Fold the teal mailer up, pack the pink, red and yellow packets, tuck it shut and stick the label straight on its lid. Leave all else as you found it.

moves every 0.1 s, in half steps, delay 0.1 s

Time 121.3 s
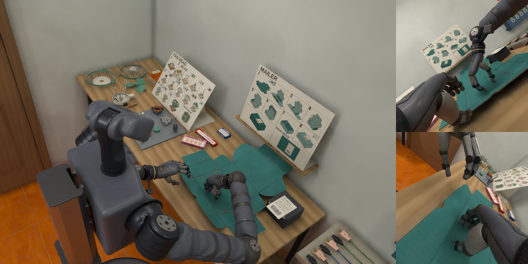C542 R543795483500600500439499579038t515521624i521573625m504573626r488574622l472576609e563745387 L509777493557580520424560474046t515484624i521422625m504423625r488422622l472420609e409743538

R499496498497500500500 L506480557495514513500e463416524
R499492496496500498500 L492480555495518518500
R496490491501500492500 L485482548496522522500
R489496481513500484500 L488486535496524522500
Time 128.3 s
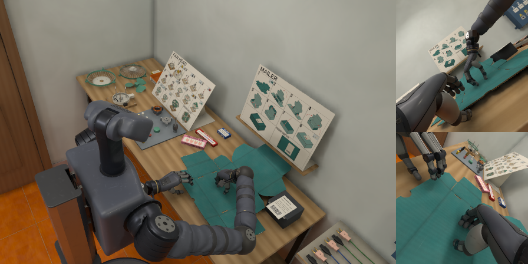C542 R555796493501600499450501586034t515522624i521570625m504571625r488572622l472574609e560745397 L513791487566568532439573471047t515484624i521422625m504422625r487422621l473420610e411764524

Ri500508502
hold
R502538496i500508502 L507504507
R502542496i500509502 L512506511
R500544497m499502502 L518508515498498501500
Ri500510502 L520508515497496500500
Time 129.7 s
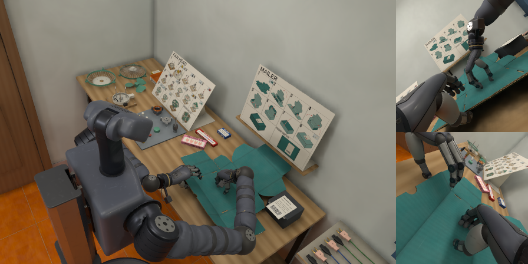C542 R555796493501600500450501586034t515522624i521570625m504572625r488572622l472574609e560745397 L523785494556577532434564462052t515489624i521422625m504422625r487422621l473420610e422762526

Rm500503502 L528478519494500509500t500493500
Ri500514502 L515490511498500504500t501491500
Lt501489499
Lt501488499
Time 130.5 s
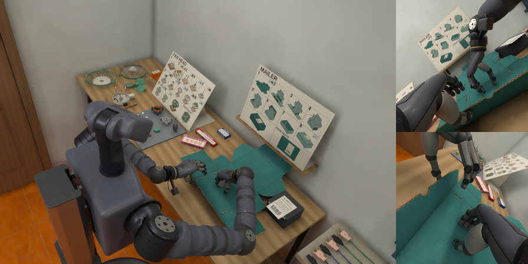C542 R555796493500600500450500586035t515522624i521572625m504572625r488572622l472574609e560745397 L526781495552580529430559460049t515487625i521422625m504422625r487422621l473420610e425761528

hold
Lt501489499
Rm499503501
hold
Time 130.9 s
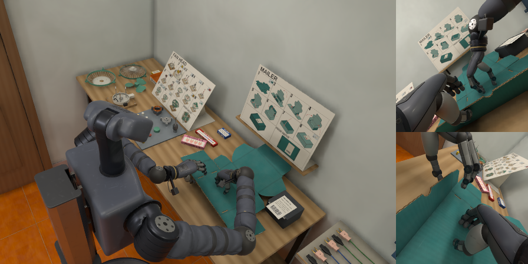C542 R555796493500600500450500586035t515522624i521572625m504572625r488572622l472574609e560745397 L526781495552580529430559460047t515484625i521422625m504422625r487422621l473420610e425761528

Ri500513502
L510502508498500501500
L529496521494500509500
L553490534492500516500t501492498
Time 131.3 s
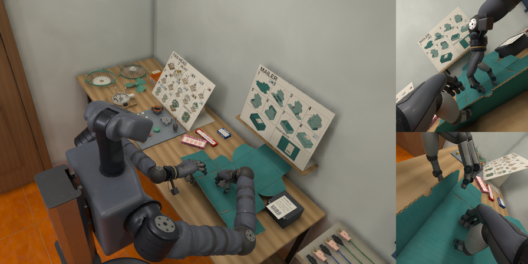C542 R555796493500600500450500587035t515522624i521572626m504572625r488572622l472574609e560745397 L528781497550582528429557459046t515483625i521422625m504422625r487422621l473420610e427760528

Rm500502501 L566498542490500517500e550478516
L566510542490500514500e547480511
Ri500513501 L562524540492500513500t501493499e539486504
Rm500501501 L554534535492500513500
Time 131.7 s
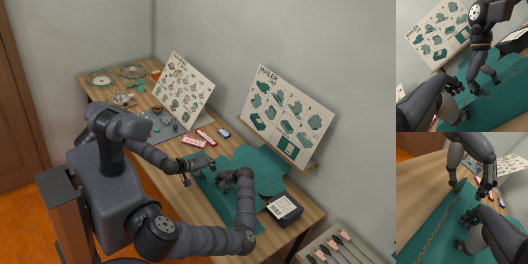C542 R555796493500600500450500587035t515522624i521572626m504572626r488572622l472574609e560745397 L541782503540589523423546456044t515481624i521422625m504422625r487422621l473420610e437756530

L534528525t501495500
Lt501496500
Ri501512501
hold
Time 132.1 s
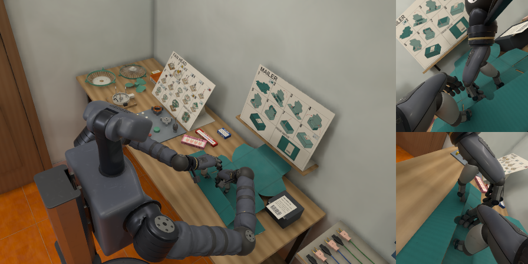C542 R555796493500600501450500587035t515522624i521572626m504572626r488572622l472574609e560745397 L544784505537591520421542455047t515484624i521422625m504422625r487422621l473420610e439756530

L503512508
Rm500500501 L482496495505500494500
L457482481508500487500
R499546496 L438484468510500483500e452514497
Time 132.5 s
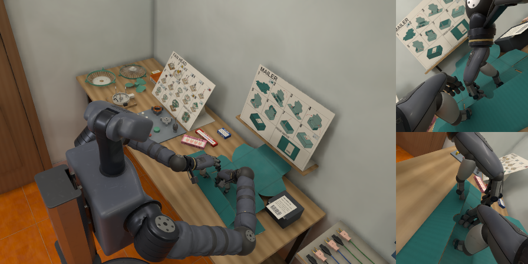C542 R555796494500600500450500587035t515522624i521572626m504572626r488572622l472574609e560745397 L538780502542587524424549457042t516479624i521422625m504422625r487422621l473420610e436757530

Ri500512501 L430500463509498481500t500499500e445520492
L433522464509498479500t500501501e440526484
Rm501500500 L435530470512502479500t500503501
L436502496506516488500t499505500
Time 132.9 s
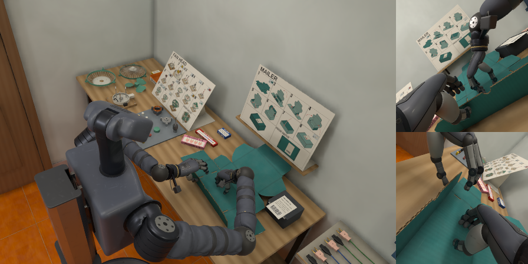C542 R555796493500600500450500586035t515522624i521572626m504572626r488572622l472574609e560745397 L525782495554579530431562461043t516480624i521422625m504422625r487422621l473420610e423761528

L440468525498528501500t499504500
Ri500511501m500499500 L456460545496532512500
L474470553494532519500
Rt500503500i500511501 L485476555492532520500t500501500
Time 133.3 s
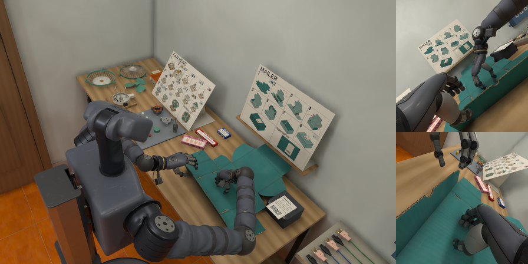C542 R555796493500600500450500587035t515522624i521572625m504572625r488572622l472574609e560745397 L514774503553583515419555479046t515483624i521422625m504422625r487422621l473420610e405741538

L487476555492530520500
Rm499499500 L490486556495528521500
L496494554496528522500
Ri500510501 L502498548498526521500e492440510
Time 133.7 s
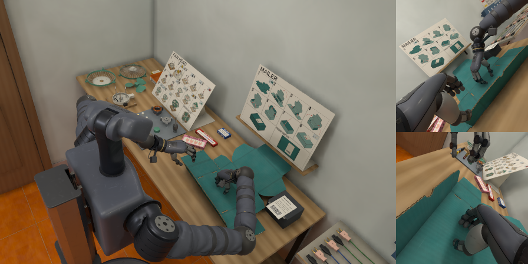C542 R555796493500600500450500587035t515522624i521572625m504571625r488572622l472574609e560745397 L511771513541591503409541496047t515484624i521422625m504422625r487422621l473420610e397723541

L501498543497524520500
Ri500510502 L503500535498518514500
L504500519
Rm500500501
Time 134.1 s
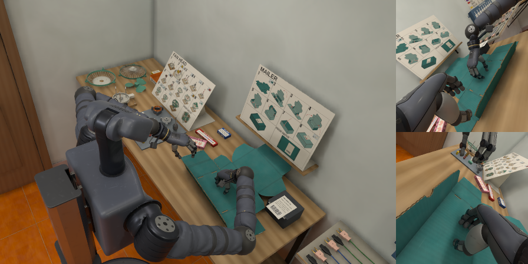C542 R555796494500600500450500587035t515522625i521571625m504571625r488572622l472574609e560745397 L510770518535594498406535506047t515484624i521422625m504422625r487422621l473420610e397715543

hold
Rt500504500
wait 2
Rm501501500 L506508505
hold
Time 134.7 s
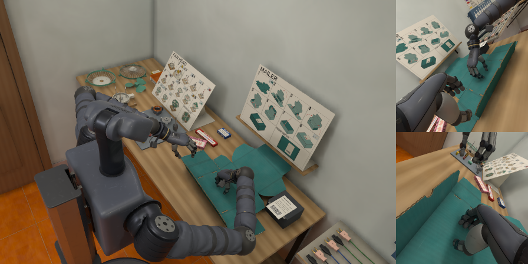C542 R555796493500600500450500587035t515522625i521572626m504571626r488572622l472574609e560745397 L510771518534594498406534506047t515484624i521422625m504422625r487422621l473420610e397715543

Ri501510501
L505504507
hold
R499542496t500500499i500514501m500504500r500504500l500504500
R499520496t500498500i500516501m499506500
R495496493t500497500m499507500r500504500l500504500
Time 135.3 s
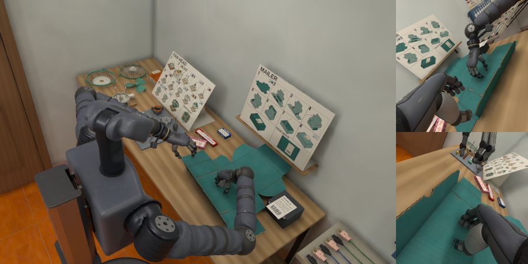C542 R555796493500600499450501587037t515522624i521573625m504574625r488575622l472577609e560745396 L510771518534594498406534505047t515484624i521422625m504422625r487422621l473420610e397715543

R475482486497504500500t500496500i501516500m499505500
R451474476499508498500t500497500i501504499m500501500
R430480459500510497500i500492499m500498500e513496456
R421490453500510500500i500489500
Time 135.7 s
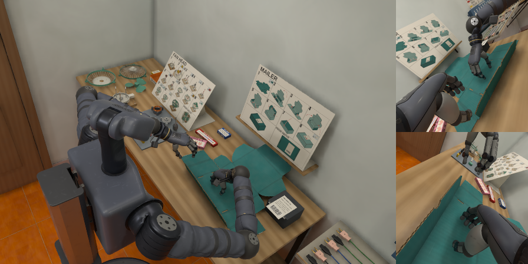C542 R543792487501600498455502589047t515518624i521583625m504577625r487577622l472579609e563744390 L511771518534594498406534505047t515484624i521422625m504422625r487422621l473420610e397715543

R436498462
R455500471498500501500i500496500
R460502472500496500500i500498500
R461500469500492500500
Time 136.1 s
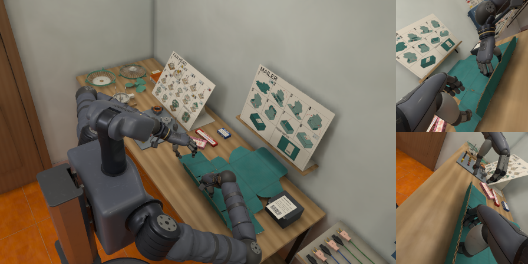C542 R533792480501600498455502589044t515518624i521577626m504576625r488577622l472579609e563745383 L511771519534594498406534505047t515484624i521422625m504422625r487422621l473420610e397715543

R463500465500492500500
R463502465500492500500
R461502466498492501500
R465500468500492500500
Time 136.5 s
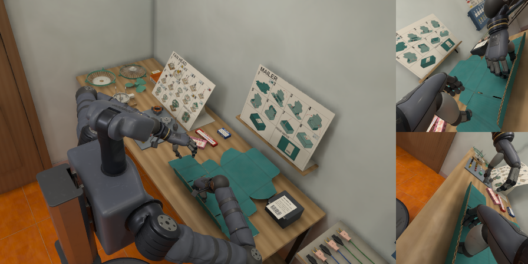C542 R526792473501600498450502587044t515518624i521576626m504576625r488577622l472579609e563747379 L511771518534594498406534505047t515484624i521422625m504422625r487422621l473420610e397715543

R490502482509494489500
R516504499519494479500
R529504507523494474500
R529504507525496473500
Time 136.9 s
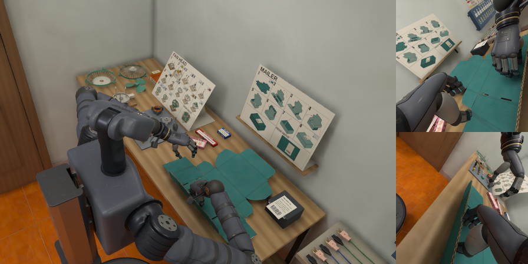C542 R529792472517598512446499584044t515518624i521576626m504576625r488577622l472579609e563747373 L511771518534594498406534505047t515484624i521422625m504422625r487422621l473420610e397715543

R524504503526496474500
R519506499525496473500
R514506495525496473500
R509508491525494473500
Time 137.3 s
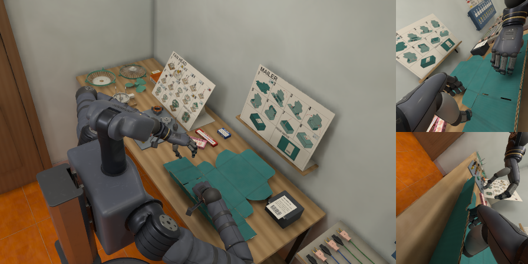C542 R533793473533590528443495582044t515518624i521576626m504576625r488577622l472579609e561750366 L511771518534594498406534505047t515484624i521422625m504422625r487422621l473420610e397715543

R506510488525494473500
R505512489524496476500
R504518495516498484500
R502526499
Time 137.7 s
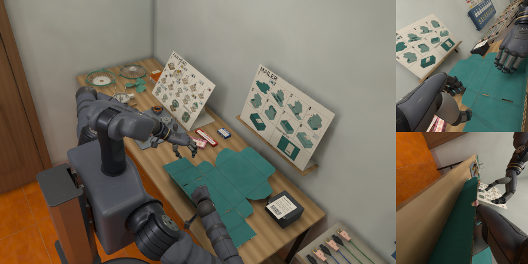C542 R535796471546577543439492579044t515518624i521576626m504576625r488577622l472579609e556755358 L511771518534594498406534505047t515484624i521422625m504422625r487422621l473420610e397715543

R501532502
R503534500
R504536499
Rt506501500i502502500
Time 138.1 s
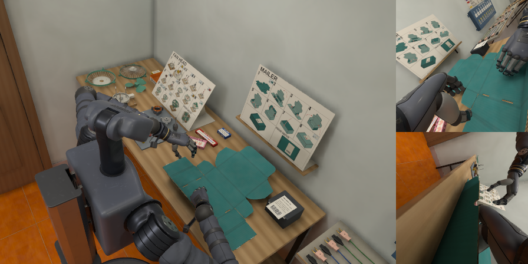C542 R534797472547576545439490579044t510517624i519574625m504576625r488577622l472579609e554757357 L510771518534594498406534506047t515484624i521422625m504422625r487422621l473420610e397715543

Rt507501501i502502501
Rt509501501i502503501
Rt510501501 Lt508493500i500491500m500508500r500508500l500507500
Rt511501501i503504501 Lt517482501i499491501m499508503r498508502l499515500
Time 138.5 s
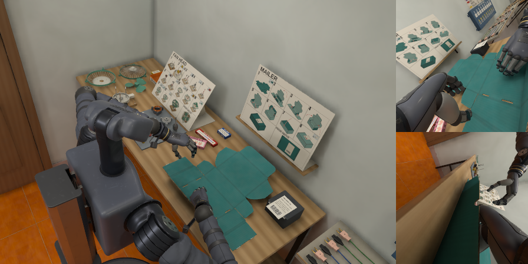C542 R534797472547576546439490579044t510517624i518574625m504576625r488577622l472579609e554757357 L510771518534594498406534505046t517483624i521420625m504424625r487423621l473422610e397715543

Rt512501501 Lt517470494i500482499m500516494r499517496l499516500
Rt513502501i504504501 Lt513461483i502482497m501516493r500516495l501516498
Rt514502501 Lt508462478i503482497m501516493r502516494l504514497
Rt514502501i504505501 Lt503467473i503482495m501514491r502515493l505513496
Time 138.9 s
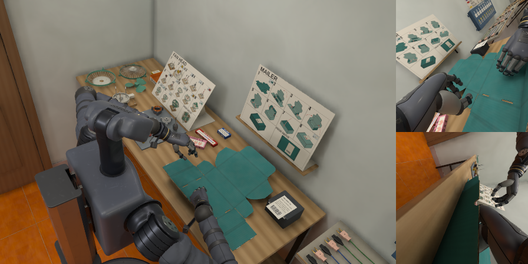C542 R534797472547576545439491579044t511517624i519575625m504576625r488577622l472579609e554757357 L510771518534594498406534505002t536437608i523396623m505445619r487445617l474445608e397715543

Rt515502500i505505501 Lt500475476i502483494m500514491r502514492l505513494
Rt516501500 Lt499485483i501483492m500513490r502514491l505512493
Ri505505501 Li501485491m500512489r502512490l504512493
Rt516502500 Li501487491m498511488r502511489l504511492
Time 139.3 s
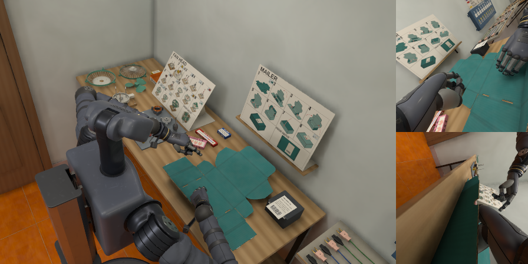C542 R534796472547575546439491579044t512517624i521575625m504576625r488577622l472579609e554757357 L510771518534594498406534505000t537417587i525375614m505462605r490462605l477459600e397715543

Rt516502500 Lt502500498i501488491m501510488r501511488l504510491
Rt516502500 Lt506500497i501488489m501509487r501509488l507509491
Rt517502500i504506501 Lt504499498i501489490m501507488r501508487l507504493
Lt504500499i501491491m500504491r501507488l507502494
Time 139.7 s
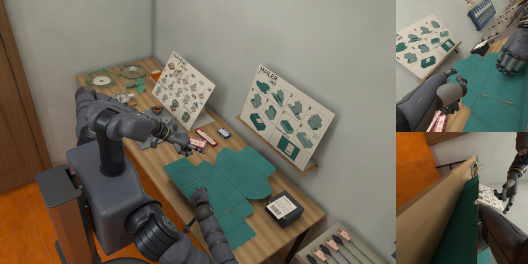C542 R534796472547575546439491579044t513517624i522575625m504576625r488577622l472579609e554757357 L510771518534594498406534505000t541416584i526360601m505473589r491473589l482471589e397715543

Rt517502500 Lm500501493r501504490l504502495
Rt518502500 Lt500500501m500499494r500502492l504501495
L502502503t498500501m500498495r500500493l504500495
Ri503507502 Lt497500501i500500499m500498495r500500494l503500496
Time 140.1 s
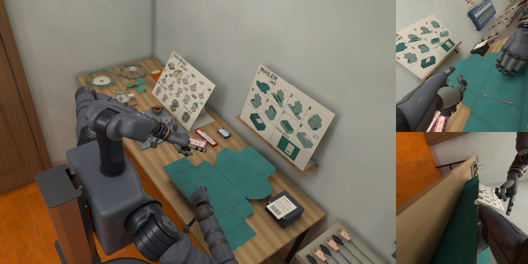C542 R534796472547575546439491579044t513517624i522575625m504576625r488577622l472579609e555756357 L510771518534594498406534505000t541416585i526357597m505472582r492476581l483473584e397715543

Rt518502500 Lm500498495r500499494l502500496
Rt519502500 L504502502m500498495r499499495l502500496
Lm500498495r499498495l502500496
Rt519503499i502508501 L505512521499504506500m500498495r499498495l502500496
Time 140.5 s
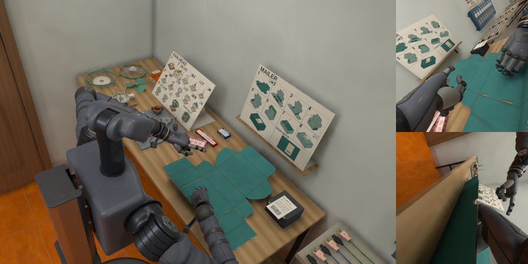C542 R534796472547575546438491578044t513517625i522575626m504576625r488577622l472579609e555756357 L510771518534594498406534505000t539416586i527357597m505470576r492474574l482473579e397715543

L508528553501510512500m500497496r499498495l502499496
Rt520503499i502509500 L510538576501512516500m500497496r499498496l502499496e528474512
L511538585503514518500m500497496r499497496l502499496e535482512
L511538585504514519500m500497496r500497496l502499495e534498510
